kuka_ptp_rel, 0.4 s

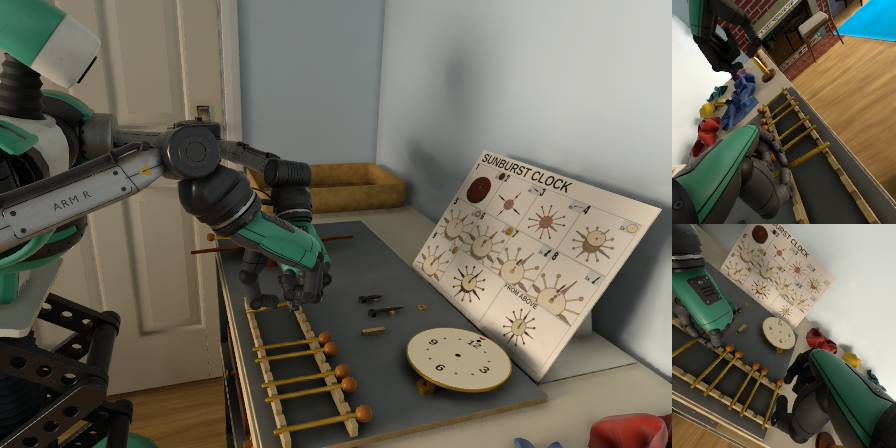R joints 112 105 -81 126 84 -71 23, 434 -404 164, -1 0 -100, 100 -1 -1, 8, tips 17 31 107, 18 64 108, 7 43 74, -10 40 66, -22 39 60. L joints 101 -4 -90 68 101 -55 -23, 482 -231 62, 1 1 -100, 1 100 1, 0, tips 18 -35 106, 20 -52 108, 6 -43 66, -10 -41 58, -21 -40 53. Torso joints 163. Base. Camera 331 -892 457, 30 89 -34, 95 -31 3

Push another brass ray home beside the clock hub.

R: PTP_REL {A1 -0.16, A2 -0.61, A3 -0.05, A4 0.13, A5 -0.26, A6 0.11, A7 0.54}
R: GRIP(7.7)
L: PTP_REL {A1 0.37, A2 -0.07, A3 0.36, A4 -0.09, A5 0.18, A6 -0.44, A7 0.07}
L: SET_middle({middle_x 0.0, middle_y -1.0, middle_z -1.5})
L: SET_ring({ring_x -1.0, ring_y -0.7, ring_z -1.3})
L: SET_little({little_x -0.2, little_y -0.4, little_z -1.1})
